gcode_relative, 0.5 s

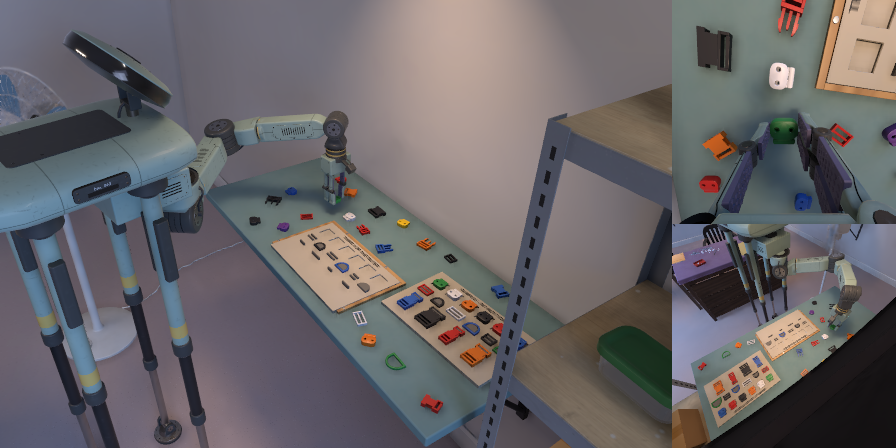R 748 -55 63, 0 0 -100, -100 4 0, 35. Base. Camera -369 -1257 1042, 57 61 -55, 73 -68 0

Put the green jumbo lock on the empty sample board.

G91 G1 X-46.1 Y-33.6 Z4.1 A-0.1 B0.0 C-38.3 S0.0
